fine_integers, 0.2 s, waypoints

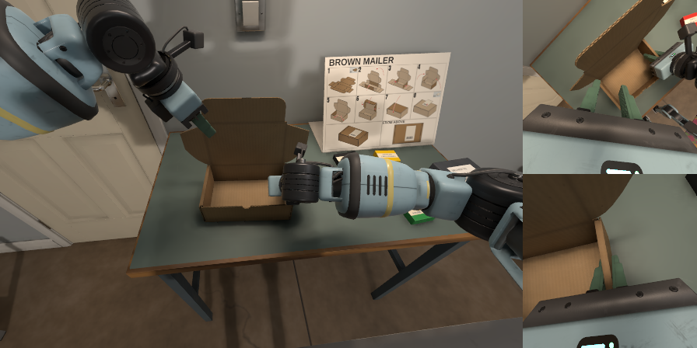R 567 -121 31, 60 -5 -79, -8 -100 0, 9. L 577 71 247, 35 -29 -89, -83 -54 -15, 35. Base. Head -6 47. Camera 186 -8 504, 68 -7 -73, -11 -99 0
56658,-12091,3060,29475,-1142,9961,911,57721,7082,24719,25956,-14566,7110,3460,0,0,0,-1081,8197

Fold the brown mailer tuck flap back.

56642,-12183,1768,29508,-1144,9841,0,59132,5956,27455,23783,-18093,5965,3460,-2,9,4,-1075,8197
